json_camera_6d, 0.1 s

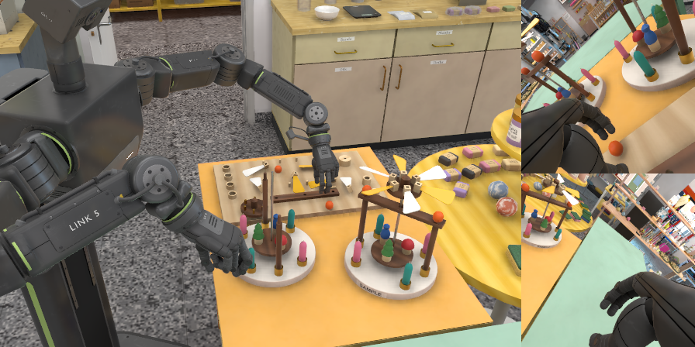R -60 151 808, 0 83 55, 100 5 -8, 30, tips 12 18 104, 20 61 105, 6 60 105, -8 34 55, -18 33 50. L 172 34 1440, 1 84 53, -26 -51 82, 38, tips 13 -14 104, 20 -64 105, 6 -65 106, -9 -34 56, -18 -33 50. Base. Camera 909, -1 -83 -56
{"right": {"position": [-0.060, 0.151, 0.808], "rotation": [0.091, -0.551, 0.830, 0.996, 0.048, -0.078], "gripper": 0.030, "thumb": [0.012, 0.018, 0.104], "index": [0.020, 0.061, 0.105], "middle": [0.006, 0.060, 0.105], "ring": [-0.008, 0.034, 0.055], "little": [-0.018, 0.033, 0.050]}, "left": {"position": [0.172, 0.034, 1.440], "rotation": [-0.964, 0.152, -0.217, -0.265, -0.513, 0.816], "gripper": 0.038, "thumb": [0.013, -0.014, 0.104], "index": [0.020, -0.064, 0.105], "middle": [0.006, -0.065, 0.106], "ring": [-0.009, -0.034, 0.056], "little": [-0.018, -0.033, 0.050]}, "base": [0.000, 0.000, 0.000]}

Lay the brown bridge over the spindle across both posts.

{"right": {"position": [-0.060, 0.151, 0.809], "rotation": [0.091, -0.551, 0.830, 0.996, 0.049, -0.077], "gripper": 0.030, "thumb": [0.012, 0.018, 0.104], "index": [0.020, 0.060, 0.105], "middle": [0.006, 0.060, 0.105], "ring": [-0.009, 0.034, 0.055], "little": [-0.017, 0.033, 0.050]}, "left": {"position": [0.165, 0.035, 1.483], "rotation": [-0.982, 0.115, -0.150, -0.189, -0.538, 0.821], "gripper": 0.038, "thumb": [0.012, -0.014, 0.104], "index": [0.020, -0.064, 0.105], "middle": [0.006, -0.065, 0.106], "ring": [-0.009, -0.034, 0.055], "little": [-0.018, -0.033, 0.050]}, "base": [0.000, 0.000, 0.000]}
